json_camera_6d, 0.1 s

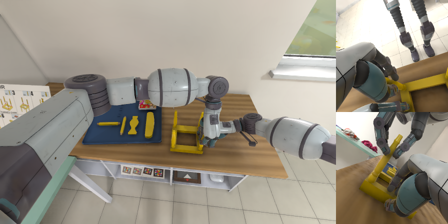R 195 143 765, -57 54 62, -82 -43 -38, 18, tips 21 38 153, 30 77 154, 6 77 154. L 167 122 658, -3 56 83, -13 -82 56, 7, tips 22 -45 152, 34 -72 154, 9 -74 154. Base. Head 6 46. Camera 684, 0 -70 -72
{"right": {"position": [0.195, 0.143, 0.765], "rotation": [-0.055, 0.725, -0.687, -0.820, -0.426, -0.383], "gripper": 0.018, "thumb": [0.021, 0.038, 0.153], "index": [0.030, 0.077, 0.154], "middle": [0.006, 0.077, 0.154]}, "left": {"position": [0.167, 0.122, 0.658], "rotation": [-0.991, 0.092, -0.097, -0.131, -0.821, 0.555], "gripper": 0.007, "thumb": [0.022, -0.045, 0.152], "index": [0.034, -0.072, 0.154], "middle": [0.009, -0.074, 0.154]}, "base": [0.000, 0.000, 0.000], "head": [0.105, 0.803]}

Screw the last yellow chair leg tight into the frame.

{"right": {"position": [0.196, 0.148, 0.770], "rotation": [-0.056, 0.717, -0.695, -0.827, -0.424, -0.370], "gripper": 0.004, "thumb": [0.021, 0.039, 0.153], "index": [0.030, 0.077, 0.154], "middle": [0.006, 0.068, 0.152]}, "left": {"position": [0.168, 0.122, 0.658], "rotation": [-0.994, -0.089, 0.066, 0.111, -0.828, 0.550], "gripper": 0.000, "thumb": [0.024, -0.069, 0.143], "index": [0.032, -0.060, 0.150], "middle": [0.008, -0.063, 0.149]}, "base": [0.000, 0.000, 0.000], "head": [0.105, 0.803]}
